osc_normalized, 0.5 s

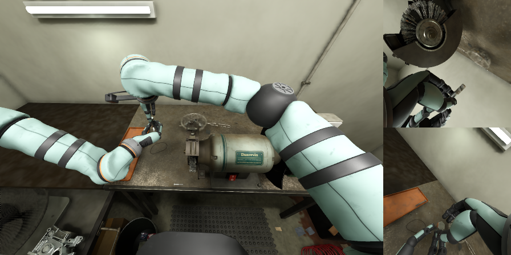R 470 167 261, -4 5 -100, 98 17 -3, 28, tips 13 19 105, 18 59 106, 4 60 105. L 464 165 224, 98 19 -2, -19 98 0, 5, tips 13 -30 104, 18 -46 106, 4 -47 105. Base. Head 2 40. Camera 103 5 550, 73 2 -68, 3 -100 0

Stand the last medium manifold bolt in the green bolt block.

[-0.003, 0.001, -0.034, 0.000, 0.000, 0.000, 0.31, 0.000, 0.000, 0.000, 0.000, 0.000, 0.000, 0.000, 0.000, 0.000, 0.000, 0.000, 0.000, 0.000, 0.000, 0.000, 1.00, 0.000, 0.000, 0.000, 0.000, 0.000, 0.000, 0.000, 0.000, 0.000, 0.000, 0.000, 0.000, 0.000, 0.000]
